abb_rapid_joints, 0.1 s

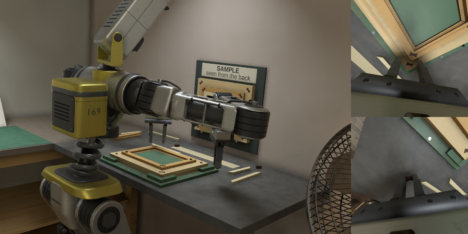R joints 73 78 -75 137 86 -92 -83, 298 -276 948, 0 -1 -100, 63 77 0, 19. L joints 92 38 -98 117 -92 83 -55, 372 112 931, 0 0 -100, -73 69 0, 42. Torso joints 416. Base. Camera -720 -1091 1339, 69 70 -19, 72 -69 7
T_ROB_R: MoveAbsJ [72.5,77.9,-74.6,136.6,86.1,-91.7,-82.6], vmax, fine, tool0;
T_ROB_R: g_MoveTo 18.7;
T_ROB_L: MoveAbsJ [91.6,37.8,-97.8,116.6,-91.8,83.3,-54.7], vmax, fine, tool0;
T_ROB_L: g_MoveTo 41.7;
Set_torso [415.8];
Set_base [0.0,0.0,0.0];

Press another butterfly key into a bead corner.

T_ROB_R: MoveAbsJ [76.8,62.3,-78.4,133.6,85.1,-94.3,-68.1], vmax, fine, tool0;
T_ROB_R: g_MoveTo 0.3;
T_ROB_L: MoveAbsJ [92.2,38.0,-97.1,108.2,-90.1,84.0,-57.7], vmax, fine, tool0;
Set_torso [414.6];
Set_base [-0.1,0.1,0.0];
